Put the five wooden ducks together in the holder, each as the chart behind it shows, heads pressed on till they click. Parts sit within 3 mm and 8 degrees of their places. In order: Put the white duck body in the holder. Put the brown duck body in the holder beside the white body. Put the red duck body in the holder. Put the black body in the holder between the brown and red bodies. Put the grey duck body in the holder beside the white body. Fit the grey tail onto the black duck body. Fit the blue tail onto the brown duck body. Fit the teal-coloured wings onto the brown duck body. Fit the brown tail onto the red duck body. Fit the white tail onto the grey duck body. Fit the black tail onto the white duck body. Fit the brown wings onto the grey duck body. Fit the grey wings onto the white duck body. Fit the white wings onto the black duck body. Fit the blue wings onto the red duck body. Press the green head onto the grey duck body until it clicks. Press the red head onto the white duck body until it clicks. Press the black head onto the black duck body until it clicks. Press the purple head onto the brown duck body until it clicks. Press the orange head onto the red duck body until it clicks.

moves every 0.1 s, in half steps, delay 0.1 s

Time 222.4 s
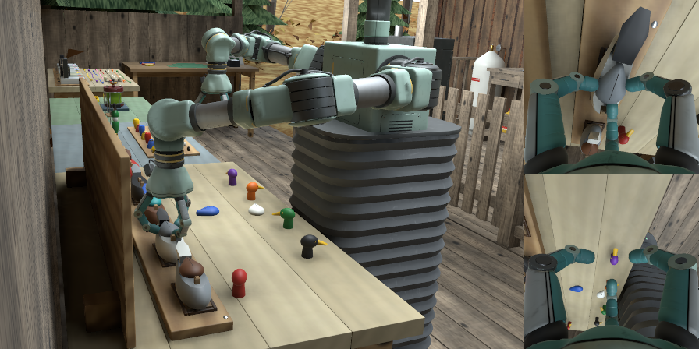C516 R468579672501600499600499505054t500466635i530517636m470518637e498525736 L458610516500600502537498593039t500529633i526487633m478489632e525534500

Lt500504500i503498502m494496500
R508502486 L502494500t500502500i503497502m494496500
R521514462 L502484500t500500499m496497501
R533528431 L504470498t500499500i499499499
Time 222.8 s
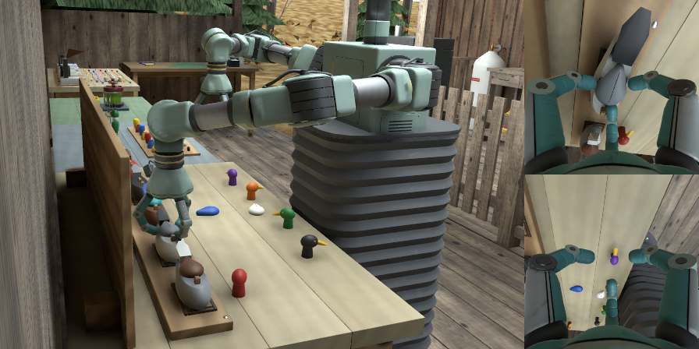C516 R468579672501600499600499505054t500466635i530517636m470518637e498525736 L458610516500600502537498593048t500533633i529485634m473485632e525535500

R548540403 L504456498
R554550381 L506450498m501500500
R560556369500502500500 L510450500
R564558363e394510364 L528452506
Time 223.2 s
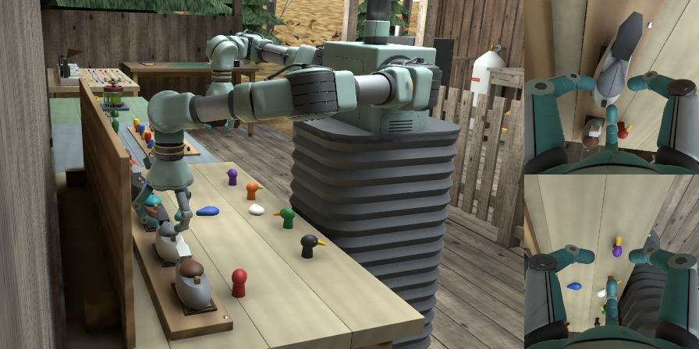C516 R474585659500600500600500505054t500466635i530517636m470518637e488524728 L458605516500600502537498593049t500533633i528484633m472484633e526531499

R566560361 L552448513
R568560361500502502500 L584444521
R568560361 L616442528500502500500
R568560361 L639446536
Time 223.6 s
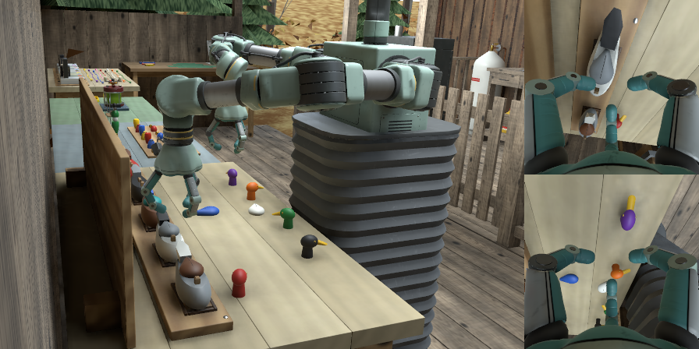C516 R483595638500600501600500505054t500466635i530517636m470518637e471526705 L464597517500600502537498593049t500532633i528484633m472484633e531526495

R566560359498502500500 L655450541498504498500
R564560361 L661452543
R562560365498502500500 L663454545
R558558377e499556344 L661456545498502498500
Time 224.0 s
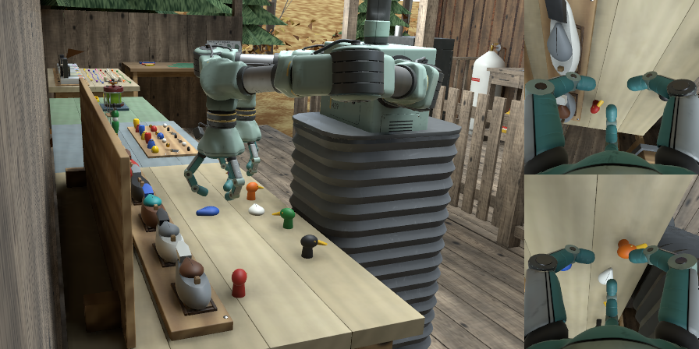C516 R493605615500600501600500504054t500466635i530517636m470518637e462535676 L486589523500600501539499592049t500532633i528484633m472484633e546520485

R552556395 L659458545
R539548421 L647460541498504498500
R525538448 L629464536
R514524474 L598472530
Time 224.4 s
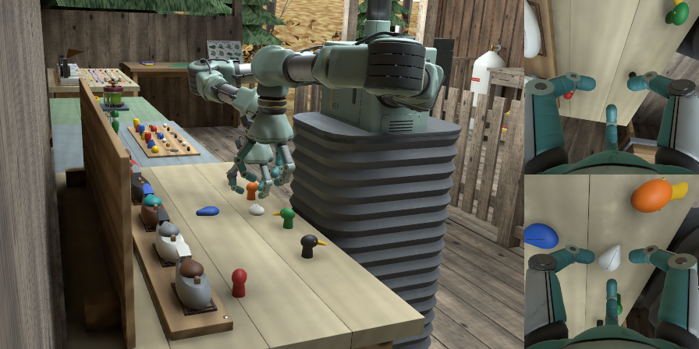C516 R501614597500600501600500503054t500466635i530517636m470518637e462544653 L511582529500600500540500592049t500532633i528484633m472484633e560516479

R506512490 L558482519
hold
hold
hold
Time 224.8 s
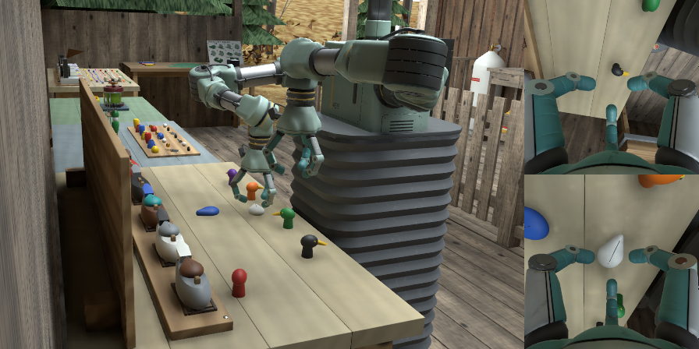C516 R503618593500600501600500503054t500466635i530517636m470518637e463547649 L523579532500600500540500591049t500532633i528484633m472484633e565515477

hold
hold
hold
R500498504 L500498506
R500498506 L500498508
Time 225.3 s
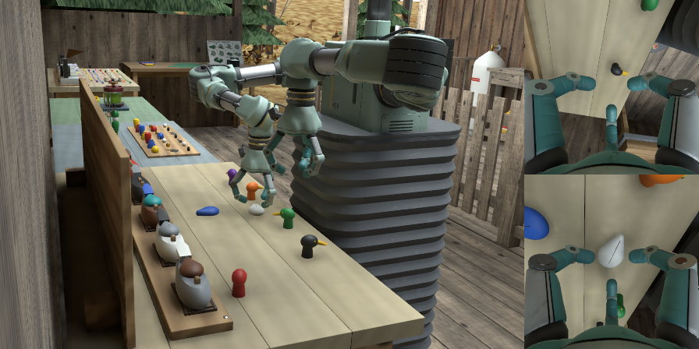C516 R503618593500600500600500503054t500466635i530517636m470518637e463547649 L523579532501600500540500591049t500532633i528484633m472484633e565515477

hold
R500498506 L500496506
hold
hold
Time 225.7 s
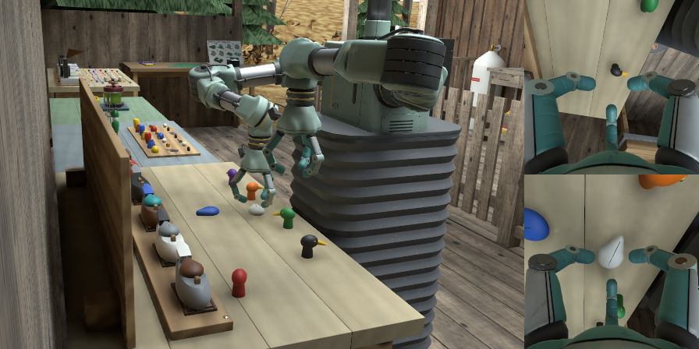C516 R502618594500600500600500503054t500466635i530517636m470518637e463547650 L523579533501600500540500591049t500532633i528484633m472484633e565515477

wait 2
Lt500504503i503498503m496498503
Lt500516512i515491512m485491512
Lt500535515i530482515m469482515
Lt500537510i536480510m464480510
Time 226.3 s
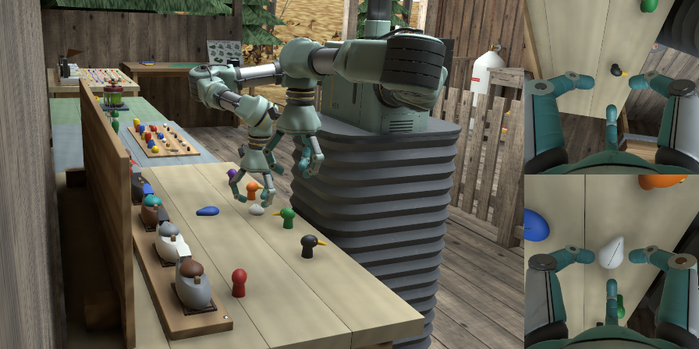C516 R502618594500600500600500503054t500466635i530517636m470518637e463547650 L523579533501600500541500591059t500538638i533481638m468481637e565515477

Lt500532502i524486503m476486503
Lt500518498i515492498m485492498
hold
hold
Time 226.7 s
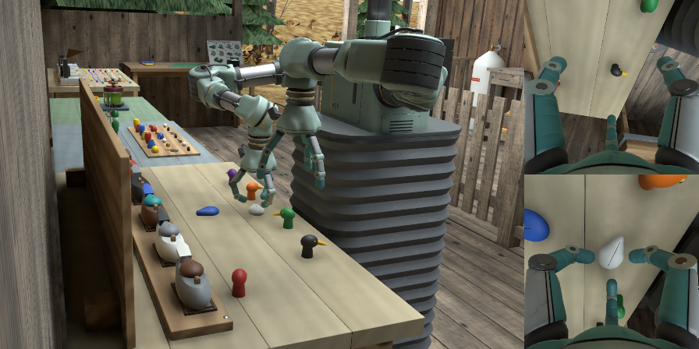C516 R502618594500600500600500503054t500466635i530517636m470518637e463547650 L523579533501600500541500591140t500579647i567461648m433461648e565515477

hold
R504510500
R504520498
R504532498
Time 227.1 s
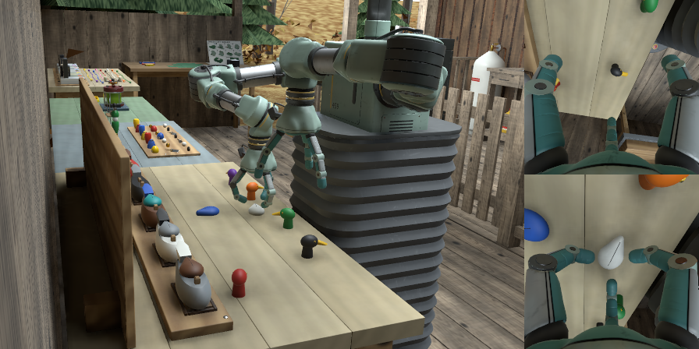C516 R503618594500600500600500503054t500466635i530517636m470518637e463547650 L523579533501600500541500591142t500582646i571459647m429459646e565515477

R502534500
R502532502
R502524502
R502514502
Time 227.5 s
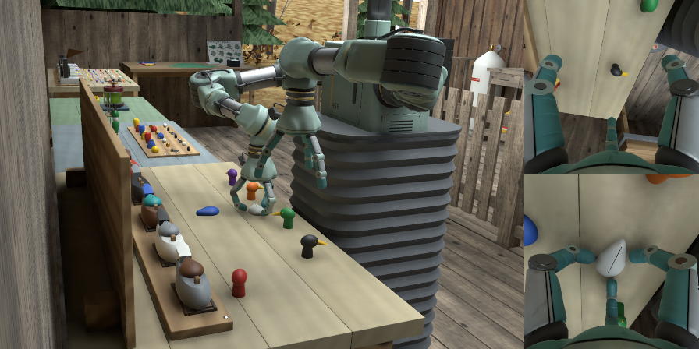C516 R503624593500600501600500503054t500466635i530517636m470518637e464551649 L523579533501600500541500591142t500582646i571459647m429459646e565515477

hold
R500506504500502500500
R500504504t500504499i496498497m503498497
Rt500507497i495498497m504497497
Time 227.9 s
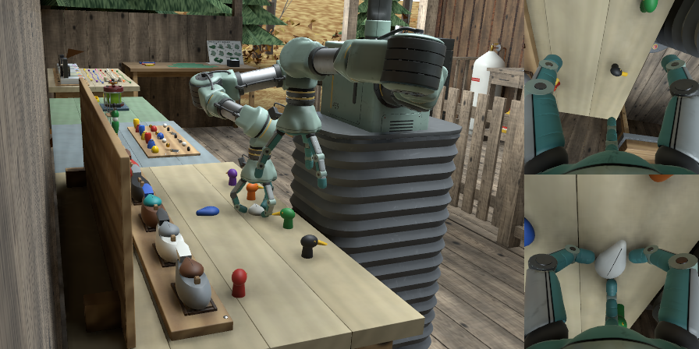C516 R503625593500600500600500503053t500466635i530517636m470517636e464552649 L523579533501600500541500591142t500582646i571459647m429459646e565515477

Rm504497497
Rt500502499i496498499m504498499
Rt500496502i499500500m505498500
R502498502t500504499i489493494m511494494
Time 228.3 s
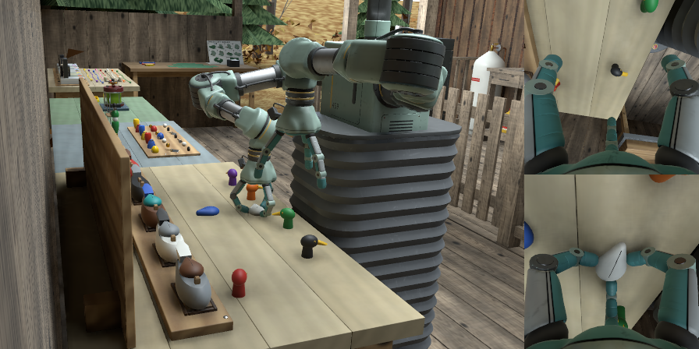C516 R503625593500600500600500502044t500471633i526515633m474515633e464552649 L523579533501600500541500591142t500582646i571459647m429459646e565515477

Rt500513494i481488487m519489487
Rt500511495i486491491m512493492
Rt500514492i483490491m514491493
Rt500514492i483489491
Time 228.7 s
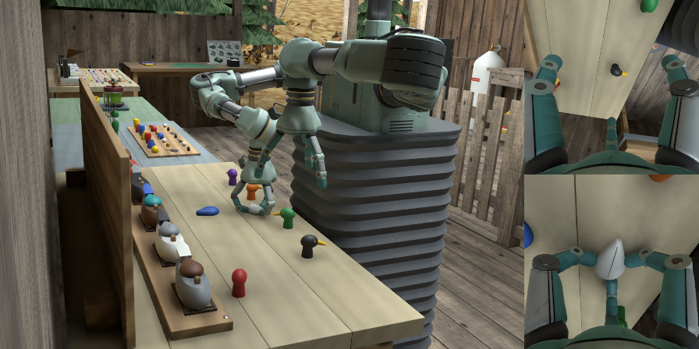C516 R503625593500600500600500502038t500471633i523514631m479513631e464552649 L523579533501600500541500591142t500582646i571459647m429459646e565515477

Rt500514492i482488490m515490492
Rt500514492i482487488m515489490
hold
Rt500515492i481486487m517488489
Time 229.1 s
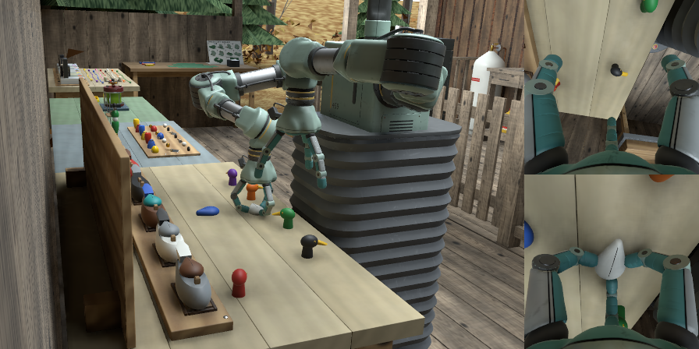C516 R503625593500600500600500502037t500472632i522514632m479513632e464552649 L523579533501600500541500591142t500582646i571459647m429459646e565515477

hold
R502494502t500517491i481485486m518487488 Lt500490500i493504500m508504500
R502482504i480484485m518487487 Lt500487500i489506500m511506500
R500472504 Lt500488500m510506500
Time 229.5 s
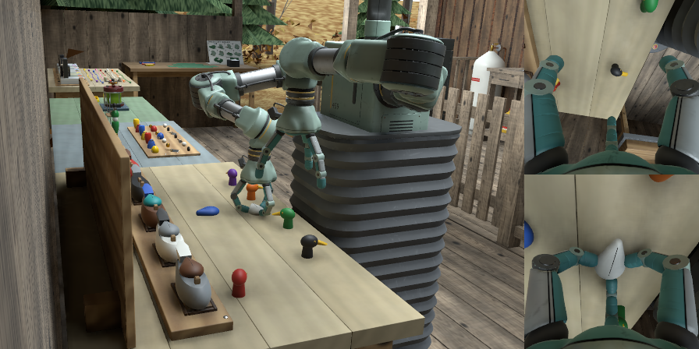C516 R503625593500600500600500502037t500472632i522514633m479512632e464552649 L523579533501600500541500591137t500576647i567462647m434462647e565515477

R496464504t500518489i479483483m519486485 Lt500492500i491505500m510506500
R484460506 Lt500494500i490505500m510506500
R466456507500498500500t500519489i478482482m520485484 Lt500495500i490506500m510506500
R438452511 Lt500495500i490506500m510506500
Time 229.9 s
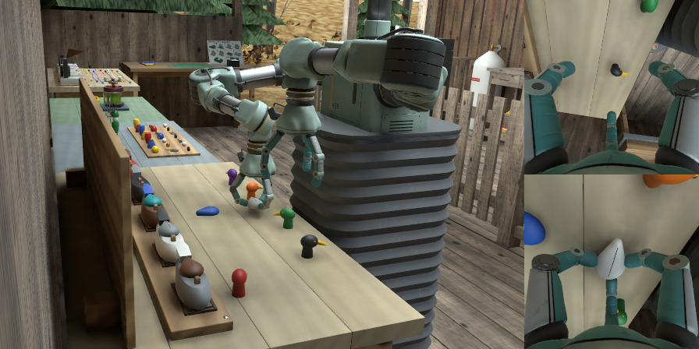C516 R501620593500600500600500502037t500472632i522514633m479512632e463549650 L523579533501600500541500591110t500565647i554469647m447469647e565515477

R408450514t500520488i478481480m521485483 Lt500494500i490506500m510506500
R382448518500498500500 Lt500492500i490506500m510506500
R362450520500496500500t500521487i477481479m522484482 Lt500491500i490506500m510506500
R352452523t500522486i476480478 Lt500491500i490506500m510506500
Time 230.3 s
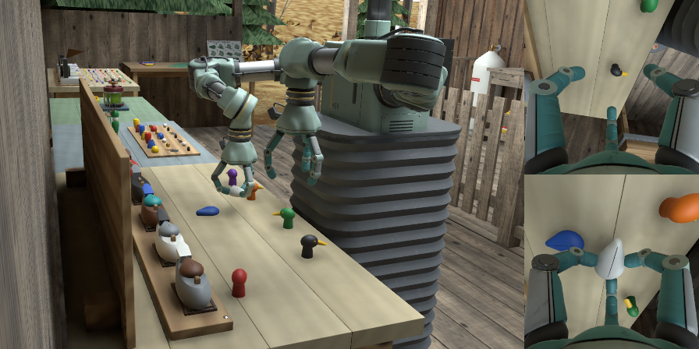C516 R487612595500600501600500504037t500471632i522514633m479512632e461542658 L523579533501600500541500591087t500557647i543476647m458476647e565515477

R348454525500496500500t500523486i476480477m523484481 Lt500492500i490506500m511506500
R346454525 Lt500492500i489506500m510505500
R346454523500496500500t500523485i475479476m523483480 Lt500489500i495503500m505502500
R346456523 Lt500488500i495503500m504502500
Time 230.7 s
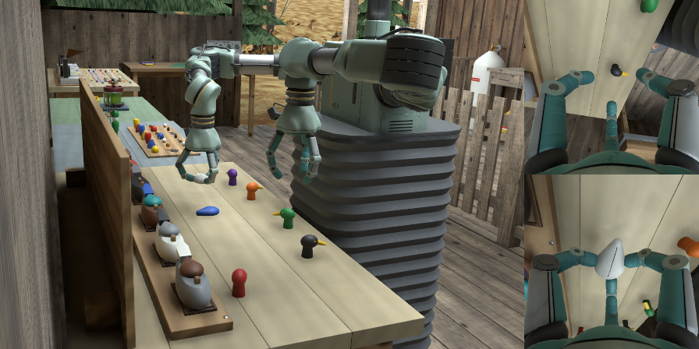C516 R463606599500600501600499505037t500472633i522513633m479512632e461534667 L523579533501600500541500591061t500546647i531482647m470483647e565515477

R346458523500496502500 L502498502t500488500
R354462523500496502500 Lt500496499i492505498m507505498
R364470522 Lt500486495i480512491m520512491
R388482518 Lt500496499i496502499m504502499
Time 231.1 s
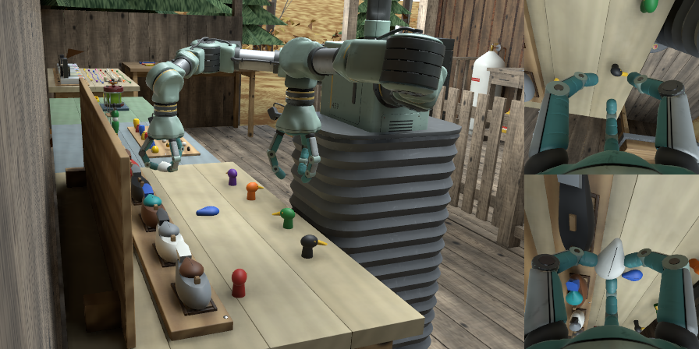C516 R438600603501600501600499507037t500471633i522513633m479512632e461529668 L523579533501600500541500591045t500534646i525486646m475486646e565515477

R418496515500498502500 Lt500499501i506496502m494496502
R446506511
R470516507t500522485i476479476m522483481
R484522504
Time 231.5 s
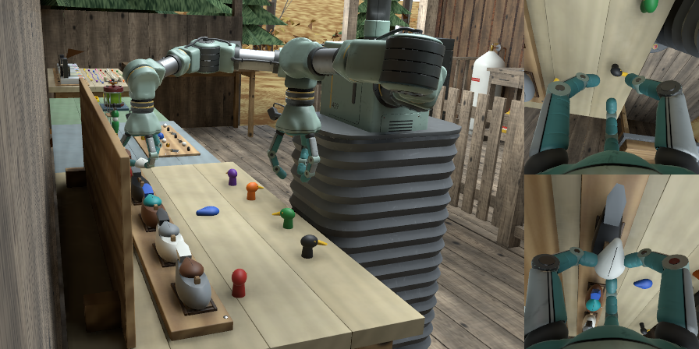C516 R425599605500600501600499508037t500471633i522513633m479512632e461528664 L523579533501600500541500591044t500531646i525485646m475485646e565515477

R494532502
R498530502
R500522502
R502508502
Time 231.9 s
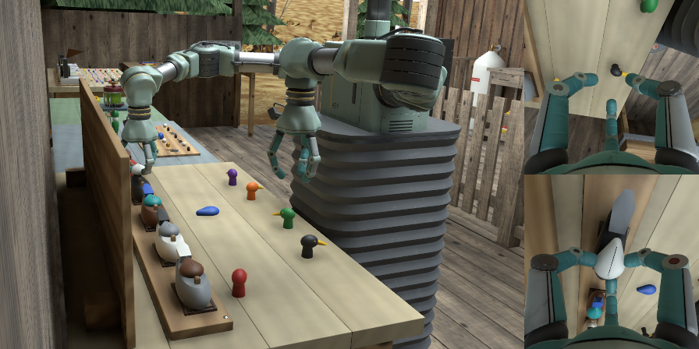C516 R423603605500600501600500509037t500471632i522513633m479511632e461531663 L523579533501600500541500591046t500531646i527484646m473484646e565515477

hold
Ri476479476m521483482
hold
R502498502
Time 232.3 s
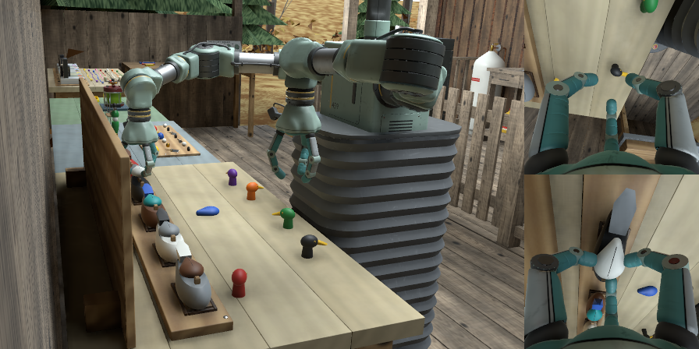C516 R423605605500600501600500509037t500471632i522513633m479511632e461532663 L523579533501600500541500591046t500531646i527484646m473484646e565515477

R502506500500498500500
R504512498502496500500
R504516498i477478477m521484483
R504516500
R502514500
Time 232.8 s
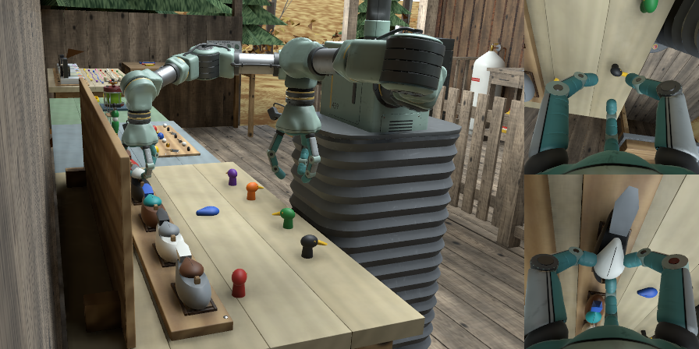C516 R423606604500600502600500510037t500471632i522513633m479511632e461533662 L523579533501600500541500591046t500531646i527484646m473484646e565515477

R502512502
R502510502
R502510504
Rm519484483
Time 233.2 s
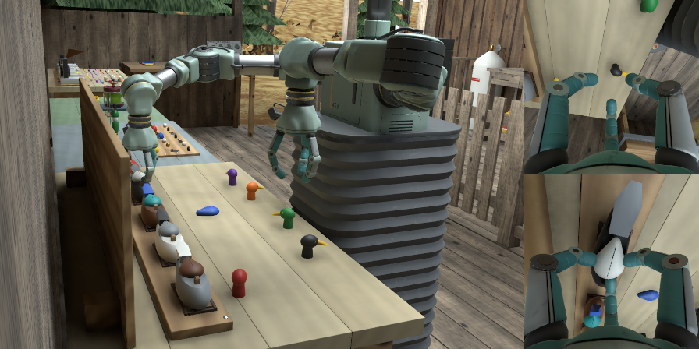C516 R423609604500600502599500510037t500470633i523512633m479511632e461534662 L523579533501600500541500591046t500531646i527484646m473484646e565515477

hold
hold
hold
hold
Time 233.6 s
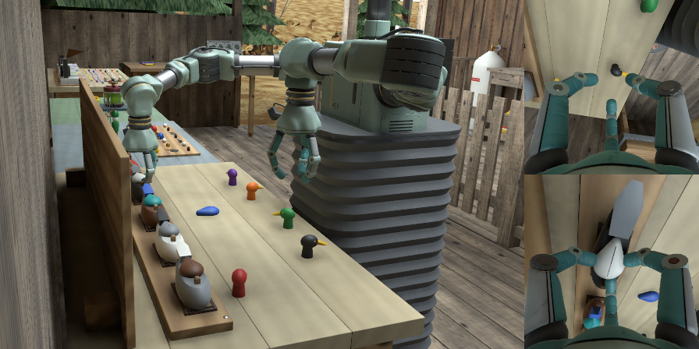C516 R423610604500600502599500510037t500470633i522512633m479511632e461535662 L523579533501600500541500591046t500531646i527484646m473484646e565515477

hold
hold
Ri478478477m518484484
hold
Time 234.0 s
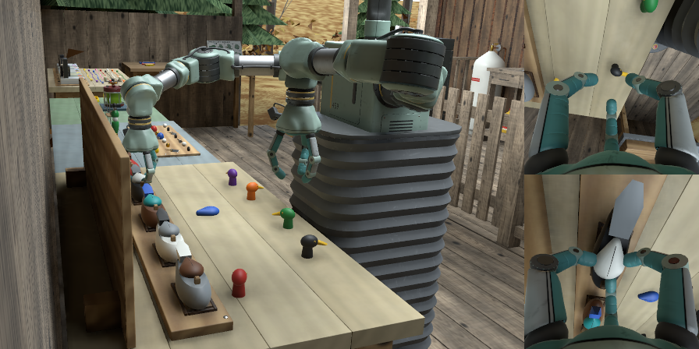C516 R423610604500600502599500510037t500470633i522512633m479511632e461535662 L523579533501600500541500591046t500531646i527484646m473484646e565515477

hold
Rt500513493i486489490m510491493
Rt500501500i499500500m501500500
Rt500499502i501501500m499501500
Rt500498503i503501500m498501500
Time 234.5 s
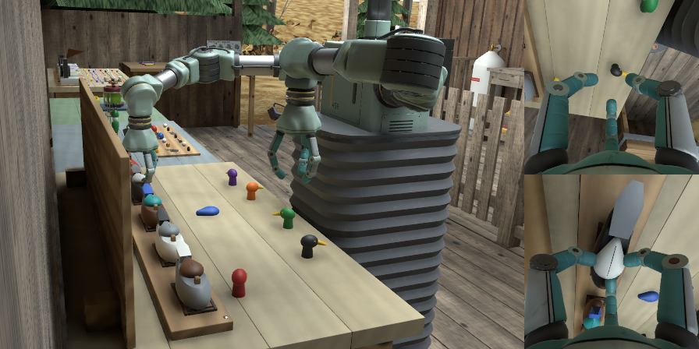C516 R423609604500600502599500510038t500469633i523513633m479511632e461535662 L523579533501600500541500591046t500531646i527484646m473484646e565515477

R502500502
hold
Rt500501500m499500500
Rt500501499
hold
Rt500501498
R502492502t500501497m499499501
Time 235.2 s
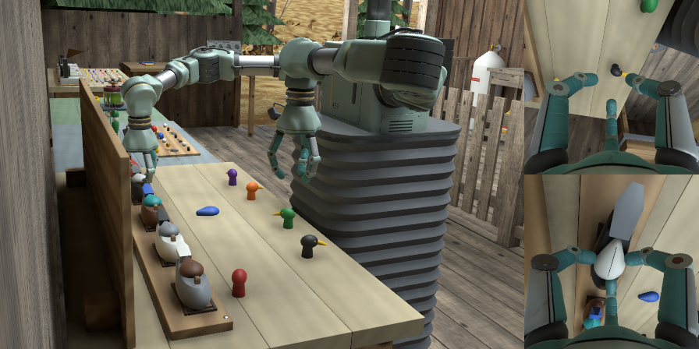C516 R423610604500600502599500510043t500468635i525513633m477513632e461535662 L523579533501600500541500591046t500531646i527484646m473484646e565515477

R502484502
R502470502t500500498
R502456502t500499502
R504452500t500500501i503502500m496503500
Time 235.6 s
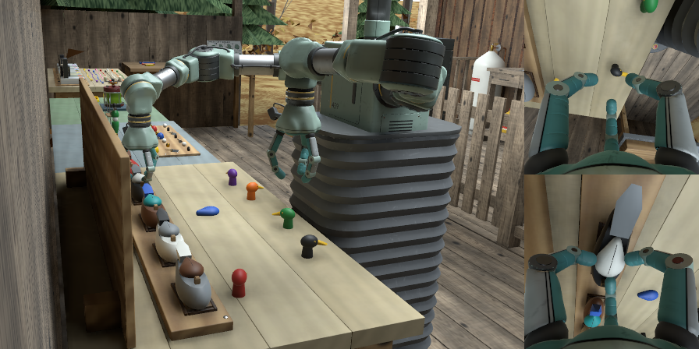C516 R423607604500600502599500510043t500468632i525513633m476512633e461534662 L523579533501600500541500591046t500531646i527484646m473484646e565515477

R506456500t500501500
R516468498t500498502i505504503m495505503
R528476494498502500500i503503503
R554488487498506500500
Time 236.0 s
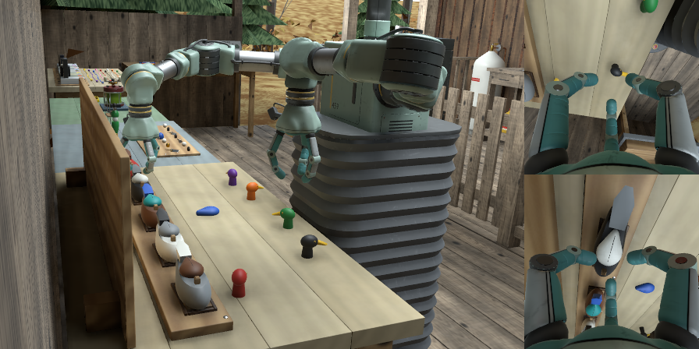C516 R424601604500600502599500510050t500467634i529516635m471516635e461530662 L523579533501600500541500591046t500531646i527484646m473484646e565515477

R584502477498508500500
R617518468500512500500
R641534460500514500500
R653546457498516500500
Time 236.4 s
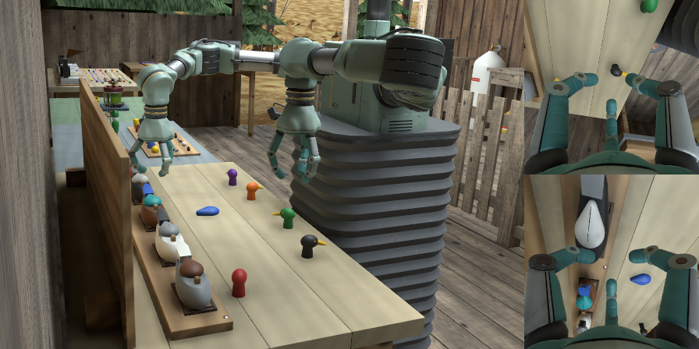C516 R434601601500600501600500507053t500466636i530517636m470517636e461529665 L523579533501600500541500591046t500531646i527484646m473484646e565515477

R657552457498516498500
R647554459498516498500
R629552464498514498500
R598546474
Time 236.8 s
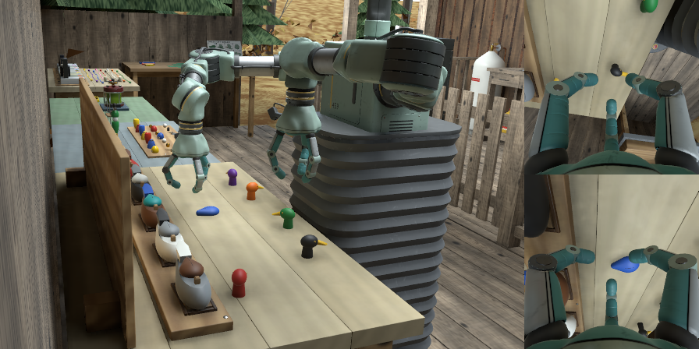C516 R461611593500600501600500497053t500466636i530518636m470517636e461536662 L523579533501600500541500591046t500531646i527484646m473484646e565515477

R566536483498506498500
R538524493
hold
R508504500500502500500
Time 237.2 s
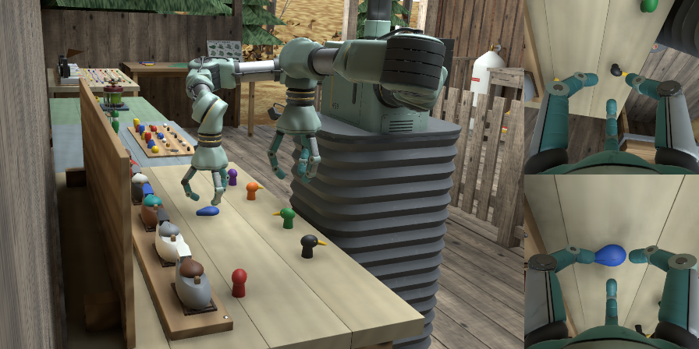C516 R471617590500600500600500493053t500466636i530518636m470517636e461542658 L523579533501600500541500591046t500531646i527484646m473484646e565515477

R502500502
hold
hold
R500510504
R500522504
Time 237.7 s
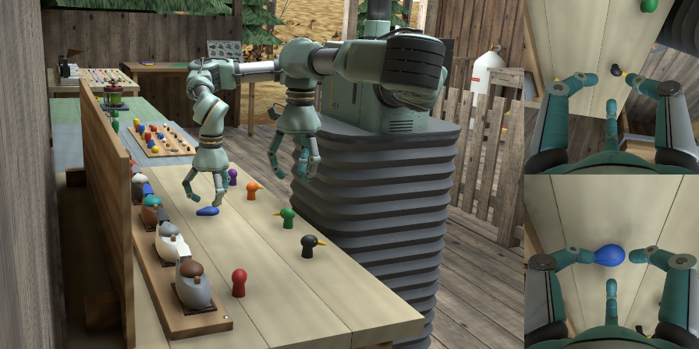C516 R472617589500600500600500493053t500466636i530518636m470517636e461542657 L523579533501600500541500591046t500531646i527484646m473484646e565515477

R500534504
R500538504
R500534502
R502526502
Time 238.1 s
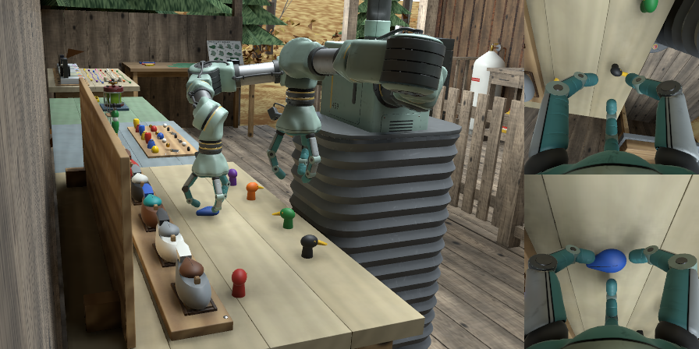C516 R472621590501600500600499493053t500466636i530518636m470517636e462545657 L523579533501600500541500591046t500531646i527484646m473484646e565515477

R502516502
R502506502500500502500
Rt500504498i496498497m503498497
Rt500506497i495497497m504498497
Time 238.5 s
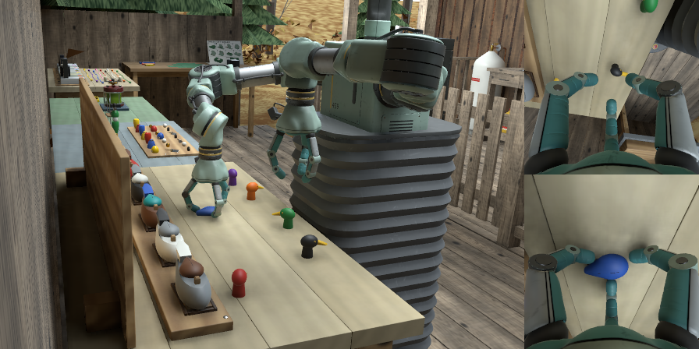C516 R472625590500600500600500493053t500466636i530517636m470517636e462547657 L523579533501600500541500591046t500531646i527484646m473484646e565515477

hold
Rt500502499i496498499m503498499
Ri495497500m502499500
Rt500504499i489494494m511494494
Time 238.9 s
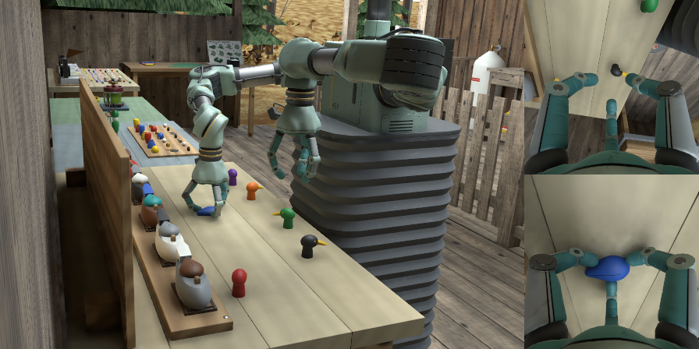C516 R471625590500600500600500493044t500471633i526515633m474515633e462548657 L523579533501600500541500591046t500531646i527484646m473484646e565515477

Ri489494494m512494494
Rt500505498i489495495m513493495
Rt500507496i491496497m510494496
Ri490496497m511494496
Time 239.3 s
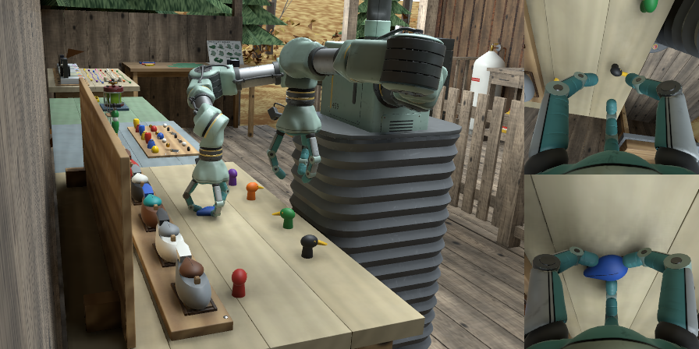C516 R472625590500600500600500493039t500471633i523512631m476513631e462548657 L523579533501600500541500591046t500531646i527484646m473484646e565515477

Rt500508496i489495496m511493495
Ri489495495m512492494
Rt500509495i488495494
R502494502m513491493
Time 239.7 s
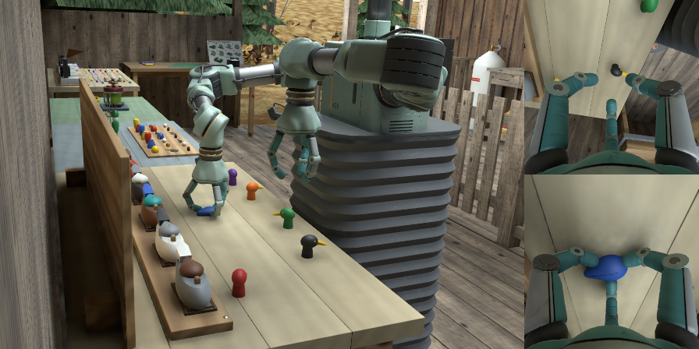C516 R472625590500600500600500493038t500472633i523511632m476514632e462548657 L523579533501600500541500591046t500531646i527484646m473484646e565515477

R502482502t500510495i487495494m514491493
R500468504t500511494i486494493m515490492
R496454508498504500500
R486444516500512500500t500512493i485494491m516489490
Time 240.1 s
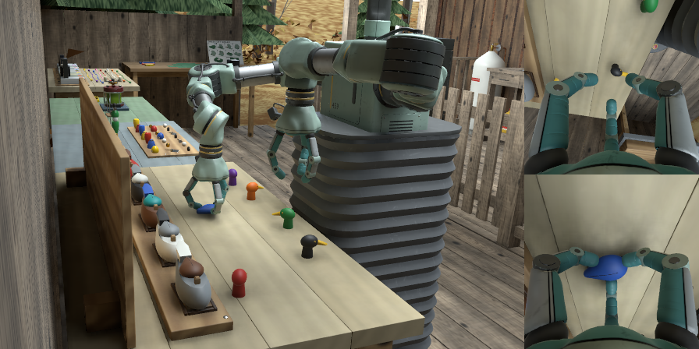C516 R471623590500600500600500493038t500472633i522511632m476514632e462547657 L523579533501600500541500591046t500531646i527484646m473484646e565515477

R474440528500524500500
R451438545500540500500t500513493i484493491m517488490
R429442567500558500500t500513492i483492490m518487489
R407446586500578500500
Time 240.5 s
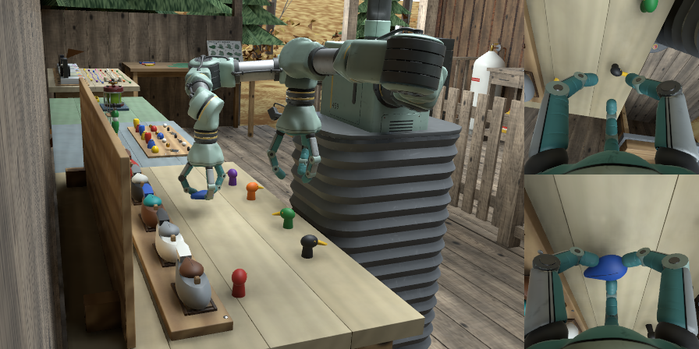C516 R468615593500600500598500482038t500472633i522511632m476514632e461541661 L523579533501600500541500591046t500531646i527484646m473484646e565515477

R390452600500590500500t500514492i482492489m519486488
R382458608500598500500t500515491i481492488m519486487
R376462612500602500500i481491488m520485486
R376464616500604500500t500516490i480491487m520485485
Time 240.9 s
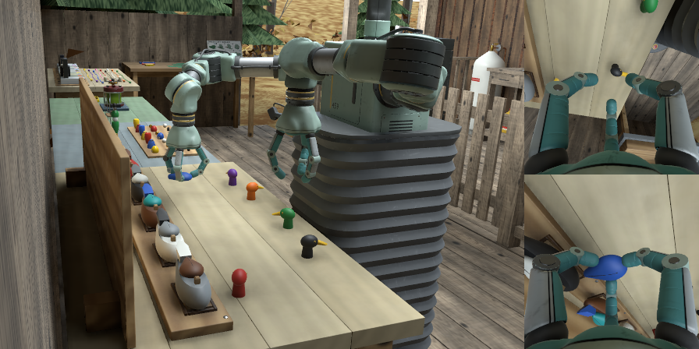C516 R449607609500600500577500436038t500472633i522511632m476513633e462538676 L523579533501600500541500591046t500531646i527484646m473484646e565515477

R374464616500606500500
R374464616500606500500t500517489i479490486m522484484
R374464614500606502500
R380468612500602502500t500518489i478490485m523483483
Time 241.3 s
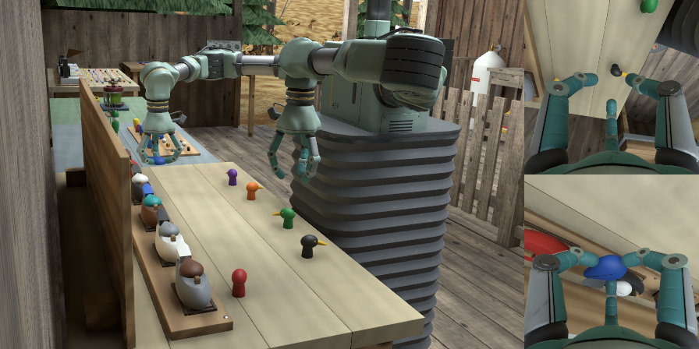C516 R429601627501600500528500404038t500472633i522511632m476513633e464536688 L523579533501600500541500591046t500531646i527484646m473484646e565515477

R386474606502596502500
R402486592502582500500t500519488i477489484m524483481
R425498571502564500500
R449508547500544500500t500520487i476489483m525483480
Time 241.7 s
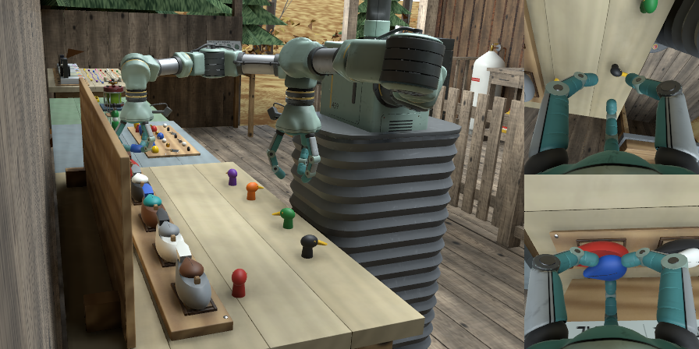C516 R411598644501600500478500403037t500472633i522511632m476512632e465535690 L523579533501600500541500591046t500531646i527484646m473484646e565515477

R472516528500528502500
R486524516500516502500t500521486i475488482m526482479
R496532508t500522485i475488481m527482478
R500532504
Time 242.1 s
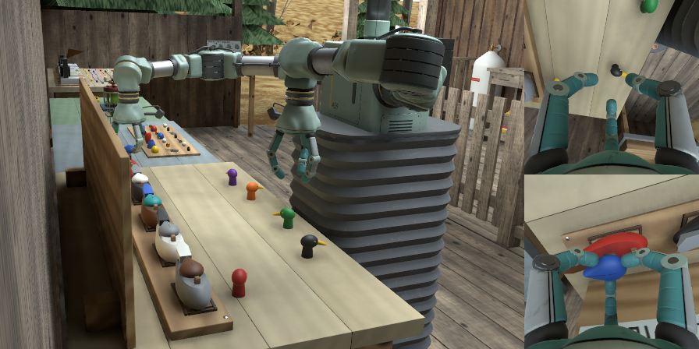C516 R406600648501600500462500407037t500472633i522511632m475512632e464537688 L523579533501600500541500591046t500531646i527484646m473484646e565515477

Rt500522484i474487480m528482476
hold
hold
hold
